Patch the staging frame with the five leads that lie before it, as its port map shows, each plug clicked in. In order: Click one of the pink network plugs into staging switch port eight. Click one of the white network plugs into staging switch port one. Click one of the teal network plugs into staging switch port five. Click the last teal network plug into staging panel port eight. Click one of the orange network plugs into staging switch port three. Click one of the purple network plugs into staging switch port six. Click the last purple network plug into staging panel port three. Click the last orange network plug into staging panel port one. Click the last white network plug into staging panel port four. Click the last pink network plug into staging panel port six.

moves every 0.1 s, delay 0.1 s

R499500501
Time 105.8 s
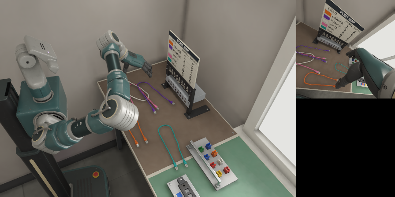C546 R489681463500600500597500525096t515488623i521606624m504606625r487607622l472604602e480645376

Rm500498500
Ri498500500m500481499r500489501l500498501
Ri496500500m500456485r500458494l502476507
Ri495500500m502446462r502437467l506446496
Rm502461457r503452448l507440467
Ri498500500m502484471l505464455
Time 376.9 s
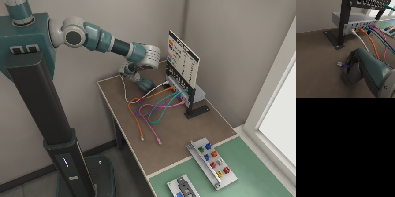C546 R504767532520591536589499454003t518534606i519559607m506544567r491540559l479540554e502668478

Rt501515492i502486492
R499501500t502520488i504481488m500500499r500501499l500500499
Rt502520488m500500497r500501498l500501498
Ri498482488r500501498
Ri502481487m500501498r500501498l500501498
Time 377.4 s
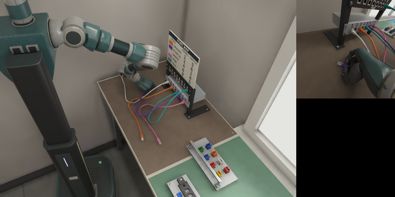C546 R504767532520591536589499454001t517535606i520558608m506544565r490542558l478541553e502669478

Rm500501498
hold
hold
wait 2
R499499499
hold
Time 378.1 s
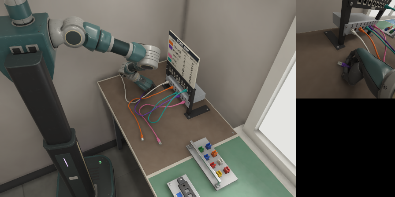C546 R504767532520591536589499454002t517535606i519558608m506545563r490542557l478542551e502669478

hold
hold
Rt502513493i502488493
Rt500502499i500498499
Rt500499500i500501500
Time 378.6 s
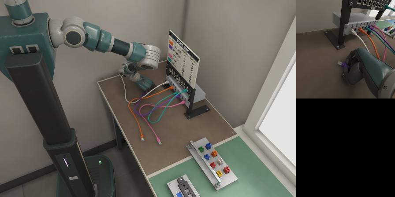C546 R504767532520591536589499454002t517535606i520558608m506545563r490542557l478542551e502668478

Rt500498500i499502500
Rt500497500i500502500
Rt500497500i500502500
Ri500503500m500500501
Ri499502500m500499505r500499504l500499501
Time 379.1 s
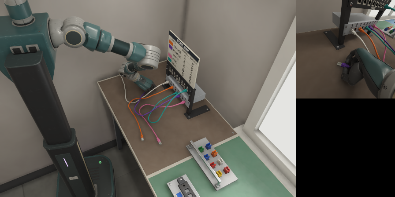C546 R504767532520591536589499454007t517531606i519561608m506545563r490542557l478542551e502668478

R500500500m500500506l501497504
R501500501t501500500m500500506l501498506
R501500502m500500505r500498504
Rm500500502l500500504
R500500500m500500502r500499503l500500502
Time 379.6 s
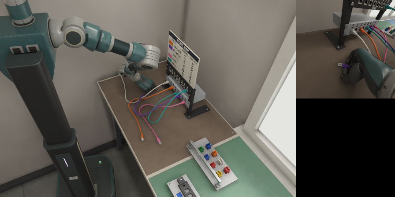C546 R505767533520591536589499454008t517531606i518563608m506545571r490540562l479540557e502669478

hold
Rr500501501
Rm500499501r500501501
R499500500
R499501501m500499501
R499502501t500500501
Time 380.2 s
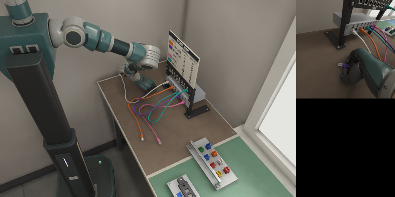C546 R505767533520591536589499454007t518531606i518563608m506544573r490540565l478540559e502669478

R499503501
R499500500
hold
Rt499499501i499500500
hold
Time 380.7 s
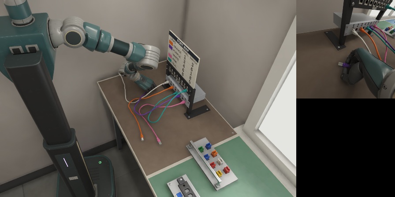C546 R505767533520591536589499454007t518532606i518563608m506543573r490540565l478540559e502669478

hold
Rt500498501
Rt500499501m500500501r500500501l501499501
Rt500504500i501495500
hold
R499500500t500504500i501495500
Rt500498500i500499500
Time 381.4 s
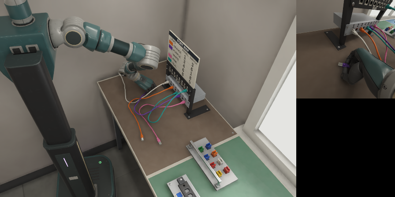C546 R505767533520591536589499454003t518534606i518560608m506543574r490540566l479539560e502669478

R499501500t500507496i501492495m500500498r500500499l500501498
Rt502515491i503485490m500500497r500500497l500500497
Rt502520488i504481487m500500497
Rt502520488m500500497r500500497l501500497
Rm500500497r500500497
